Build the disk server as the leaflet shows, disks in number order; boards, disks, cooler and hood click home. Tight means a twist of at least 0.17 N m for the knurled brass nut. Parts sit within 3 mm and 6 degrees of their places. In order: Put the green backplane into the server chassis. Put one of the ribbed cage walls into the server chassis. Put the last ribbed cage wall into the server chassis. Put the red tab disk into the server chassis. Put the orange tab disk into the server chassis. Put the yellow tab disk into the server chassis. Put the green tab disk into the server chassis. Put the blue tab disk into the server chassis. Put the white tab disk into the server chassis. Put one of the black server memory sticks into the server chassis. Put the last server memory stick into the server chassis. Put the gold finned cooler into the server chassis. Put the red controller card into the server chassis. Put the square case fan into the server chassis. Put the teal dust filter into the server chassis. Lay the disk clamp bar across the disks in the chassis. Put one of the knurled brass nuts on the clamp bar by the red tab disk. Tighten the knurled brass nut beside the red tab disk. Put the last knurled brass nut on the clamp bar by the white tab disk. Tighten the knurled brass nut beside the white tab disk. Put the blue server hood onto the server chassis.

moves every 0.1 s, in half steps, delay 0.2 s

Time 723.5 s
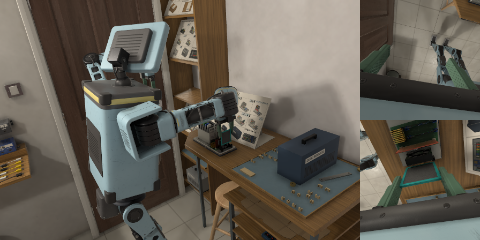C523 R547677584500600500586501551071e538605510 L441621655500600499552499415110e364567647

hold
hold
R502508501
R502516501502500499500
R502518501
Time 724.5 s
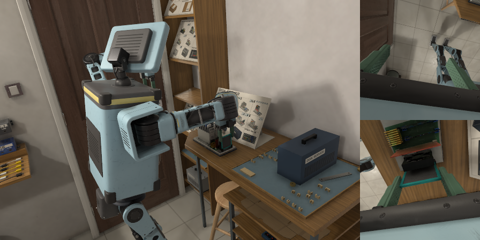C523 R548683584500600501586500551071e537608510 L441621655500600499552499415110e364567647

R500510500
hold
hold
R500502500500502500510
R500502500500502500509
hold
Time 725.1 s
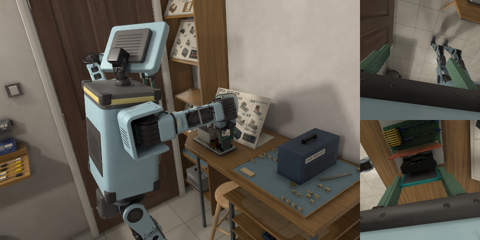C523 R548685584500600501586500551071e537609511 L440621655500600499552499414110e364567647

hold
R500496500
R500478500
R500458500
R502448499
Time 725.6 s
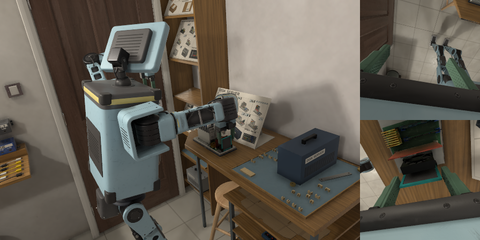C523 R548685584500600500586500550080e537608511 L441621655500600499552499415110e364567647

R500452500
R500470500
hold
hold
hold
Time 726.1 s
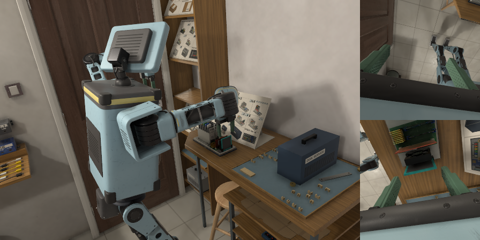C523 R548674584500600501586500550080e538603509 L440621655500600499552499415110e364567647

hold
B501498502
B502494506
B503489511
B504484515
R501500498 B505480519
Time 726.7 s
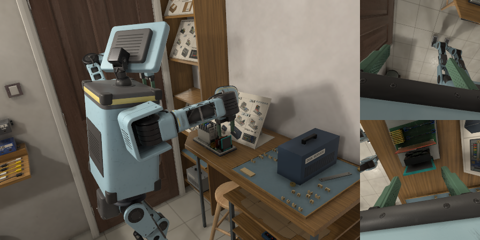C523 R548674585500600500586500551080e539603509 L440621654501600499553499415110e364567646

B507477523
B508474526
B509470529
B509468531
B510466533
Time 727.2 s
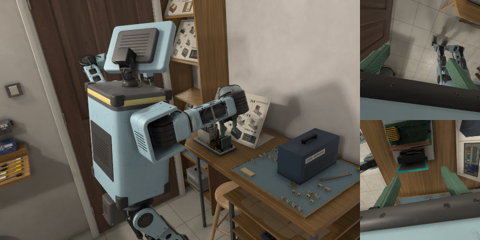C523 R553674586500600500580500559080e551603511 L439621645501600499561499421110e363567629

B511465535
B511464536
B511463536
B511463536
B511464536
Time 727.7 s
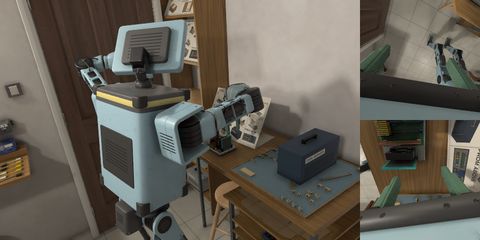C523 R560674589500600500572500570080e568603514 L439621633501600499571499429110e366567606

B510465535
B510467532
B509470530
B508472527
B507475524
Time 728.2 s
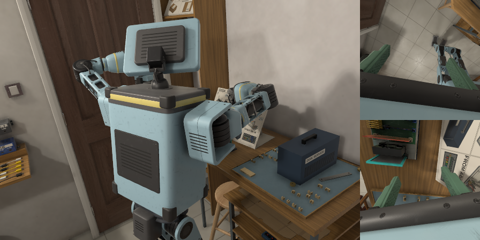C523 R566674593500600501562500578080e583603520 L440621620501600500579499439110e371567585

B506479521
B505483517
B504487513
B502492508
B501496504
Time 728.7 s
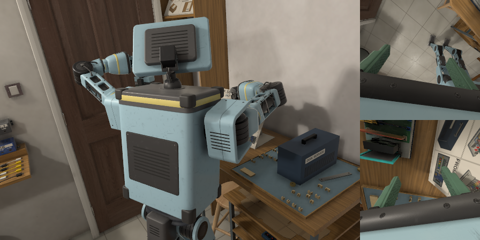C523 R569674596500600501556500583080e592603524 L441621614501600500584499445110e375567573

hold
hold
hold
hold
hold
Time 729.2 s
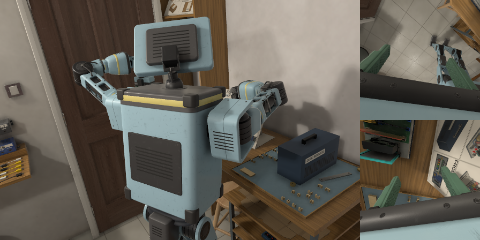C523 R569674596500600501556500583080e592603524 L441621613501600500584499446110e375567572

R513496488500486500500
R525492479500472500500
R532490473500466500500
R533490470500464500495
R533490470500464500500
R534488472500466500495
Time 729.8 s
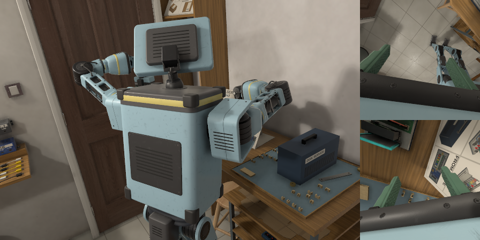C523 R574673591500600501537500593078e599602519 L441621613501600500584499446110e376567572

R534488472500466500500
R534490472500464500494
R531490471500464500500
R534490472500464500494
R534490472500464500500
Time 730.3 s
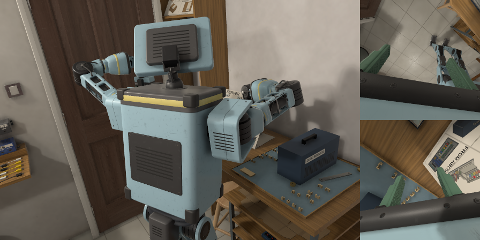C523 R584670583500600501504499600064e606600510 L441621613501600500584499446110e376567572

R533490470498464501495
R533490470498464501500
R532490473500464500494
R534490472500466500500
R534488472500466500494
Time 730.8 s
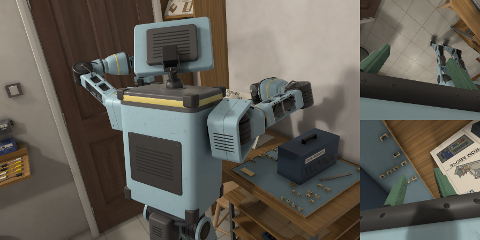C523 R592667576499600500473500596053e611600503 L441621613501600500584499446110e376567572

R534490472500464500500
R533490470500464500495
R533490470500464500500
R534488472500464500500
R534490472500464500500
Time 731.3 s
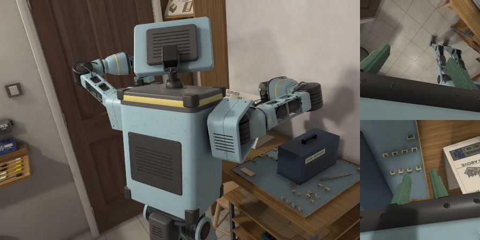C523 R602664567499600500440500580036e616599492 L441621613501600500584499446110e376567572

R531490471500464500500e510492470
R531490471500466500500
R534490472500466500500
R534490472500464500500
R534490472500464500500
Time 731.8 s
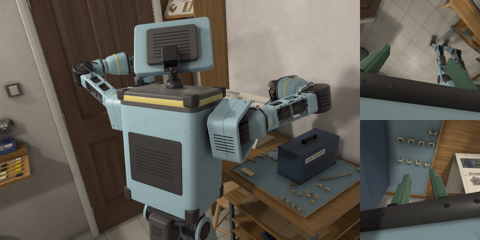C523 R611661560499600500417499555036e619598483 L441621613501600500584499446110e376567572

R534490472500464500500
R533490470499464498500
R533488470499464498500
R532490473500464500500
R529492476500464500500
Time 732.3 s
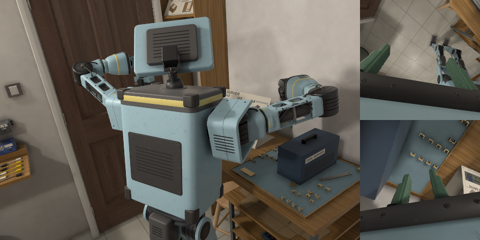C523 R620658552500600500403500524036e621598474 L441621613501600500584499446110e376567572

R527492478500466500500
R532490474500466500500
R534490472500470500500
R521494480500482500500
R509498493
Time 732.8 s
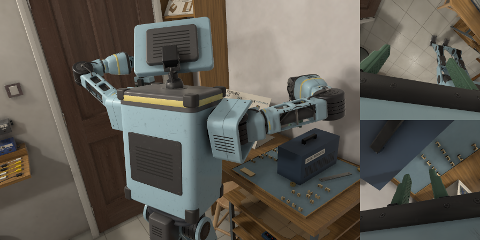C523 R629656545500600500400500490036e622599467 L441621613501600500584499446110e376567572

hold
hold
hold
hold
R513500486500484500500e499494490
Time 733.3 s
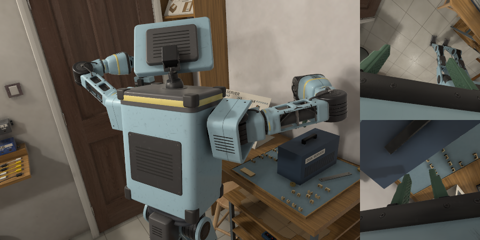C523 R631655543500600500401500485036e623599467 L441621613501600500584499446110e376567572

R529498476500470500500
R537498469500466500500
R538502465498464501500
R535500470500464500500
R529500476500464500500
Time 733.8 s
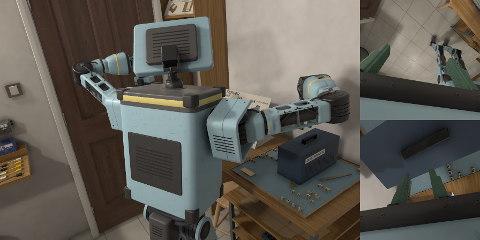C523 R638655536500600499408499461036e623599462 L441621613501600500584499446110e376567572

R529500476500464500500
R532498474500464500500
R532500473500464500500
R532500473500464500500
R534500472500466500500
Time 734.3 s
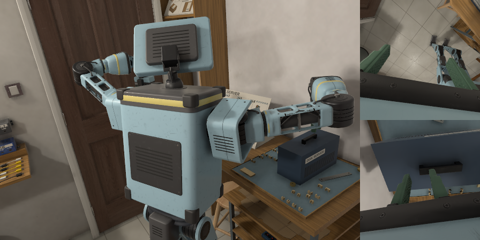C523 R646655529500600500426500432036e623600457 L441621613501600500584499446110e376567572

R533500470500464500500
R537502467500464500500
R540502466500464500500
R535502470500464500500
R529504476500464500500
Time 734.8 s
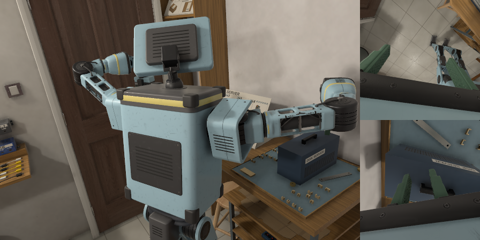C523 R655655522500600500450500413036e623601453 L441621613501600500584499446110e376567572

R529506476500464500500
R532506473500464500500
R534504472500464500500
R534504472500464500500e498494492
R532506473499466498500
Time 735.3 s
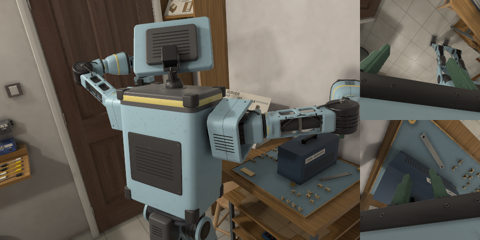C523 R664656514499600500483500402036e622602450 L441621613501600500584499446110e376567572

R530508473499466498500
R527514476500468500500
R524524481500474500500
R515540488500484500500
R507552494
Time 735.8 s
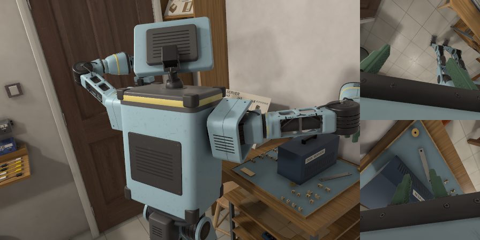C523 R673660507500600500516500401036e622603449 L441621613501600500584499446110e376567572

R503556497
R500558500
R498558501
R500558500
R500558500
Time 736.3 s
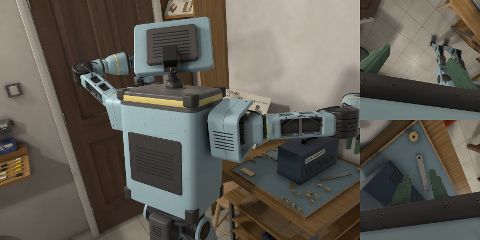C523 R674675506500600499519500402036e623607450 L441621613501600500584499446110e376567572

R498558501
R498556501
R500550500
R500530500
hold
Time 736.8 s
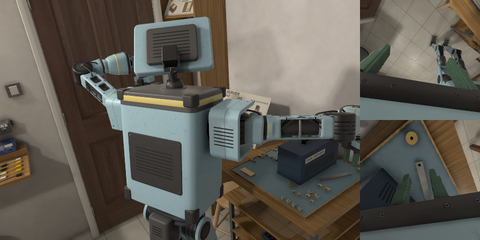C523 R673689506500600499519499402036e623612452 L441621613501600500584499446110e376567572

hold
hold
R502518499
R502534501502500499500
R501540502
R500536500
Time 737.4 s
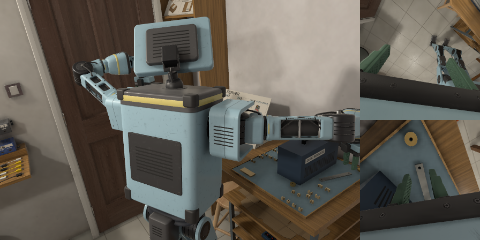C523 R674693506500600500519500402036e623614454 L441621613501600500584499446110e376567572

R500528500
R500518500
R500508500
hold
hold
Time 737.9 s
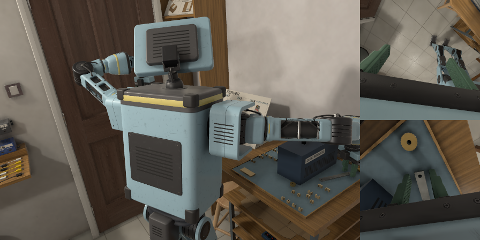C523 R674702506501600500519500402036e622618456 L441621613501600500584499446110e376567572

R500500500500500500464
hold
hold
hold
hold
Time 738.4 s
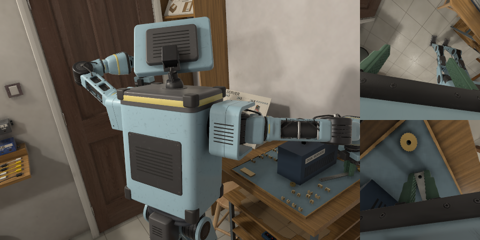C523 R674702506501600500519500402017e622618456 L441621613501600500584499446110e376567572

hold
R500494500
R500486500e501486498
R500474500
R500464500
R500460500
R500460500
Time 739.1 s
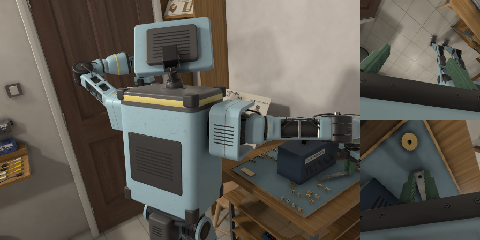C523 R674699506501600501519500402017e623616455 L441621613501600500584499446110e376567572

R500470500
R500486500
hold
hold
R500468500
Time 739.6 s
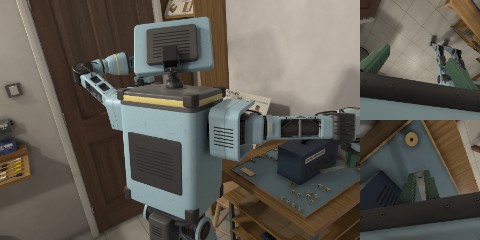C523 R674691506501600500519500402017e623612453 L441621613501600500584499446110e376567572

R500434500
R500410500
R499402498
R500396500
R493400506
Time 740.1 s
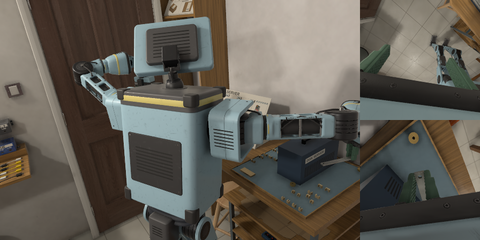C523 R674676506501600501519501402017e623607449 L441621613501600500584499446110e376567572

R469422523498508501500
R441448543498516501500e498478501
R424474556500520500500e499484504
R417492560500522500500e501492510
R413502561501522502500e503496518
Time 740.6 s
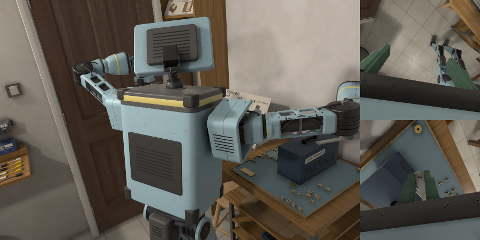C523 R667656511501600500513500401017e622602448 L441621613501600500584499446110e376567572

R414502563501520502500e503496526
R416498563501520502500e503494532
R416500563501520502500e502494537
R414504563501520502500e502496543
R414500563500520500500e499492550
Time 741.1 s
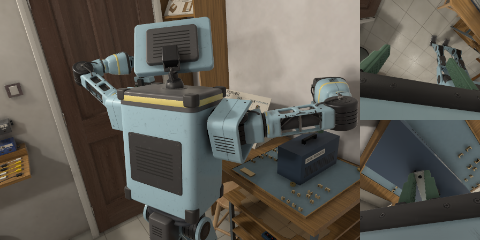C523 R644655528501600500493500400017e623600454 L441621613501600500584499446110e376567572

R417502560500522500500e498490552
R418504558501522502500e496492555
R418504558501522502500e494494560
R418500562500522500500e489492565
R416500563500522500500e484492571
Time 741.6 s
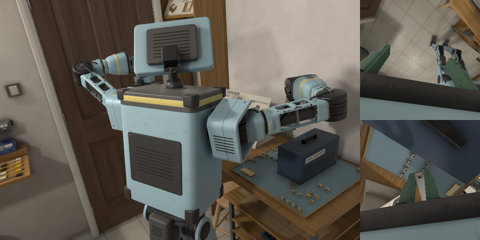C523 R621656544500600500473500404017e622598468 L441621613501600500584499446110e376567572

R413504561501522502500e481494574
R414502563501520502500
R416502563500520500500
R416502563502522499500
R415504561502522499500
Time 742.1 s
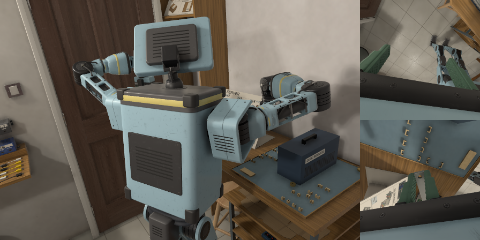C523 R597656562500600500454500411017e617596488 L441621613501600500584499446110e376567572

R413502561501520502500
R416502563501520502500e450494576
R416502563502522499500
R415502561502522499500
R413500561500522500500
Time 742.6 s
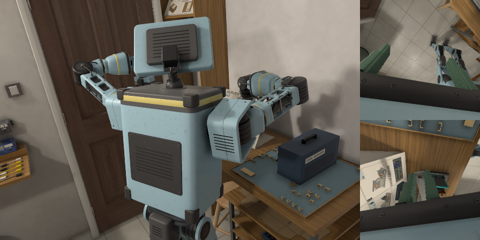C523 R574657579500600500437500422017e606595509 L441621613501600500584499446110e376567572

R416502563500522500500
R416502563502520499500
R417504560502520501500
R426504554502520499500
R439504544502520499500
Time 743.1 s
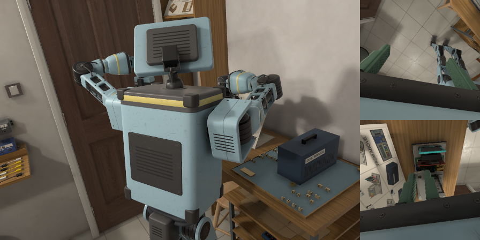C523 R548657597500600500421500439017e581597531 L441621613501600500584499446110e376567572

R457510533502512499500
R473520522501504502500
R485530512
R493532506
R498520501
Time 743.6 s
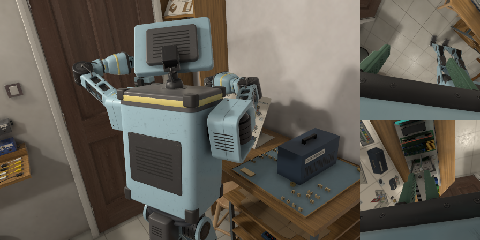C523 R535660607500600500414500449017e569600538 L441621613501600500584499446110e376567572

hold
R500500500
hold
R500502500
R501508502501500498500
R501514502
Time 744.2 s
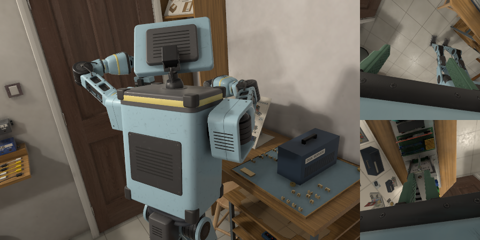C523 R534664607500600500414500449017e568602538 L441621613501600500584499446110e376567572

R500516500
R500516500
R500516500
R500516500
R500516500
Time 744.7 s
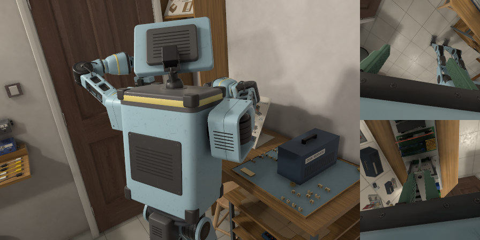C523 R534668607501600501414501449017e567604539 L441621613501600500584499446110e376567572

R500516500
hold
hold
hold
hold
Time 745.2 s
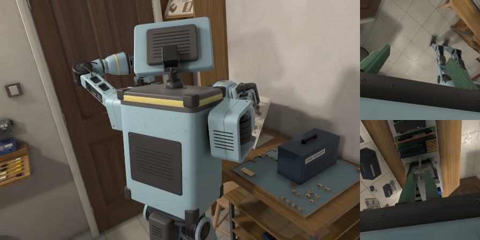C523 R534671607501600501414501449017e567606539 L441621613501600500584499446110e376567572

R501500502500500500510
hold
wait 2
R499494498
R502474499
R505452496
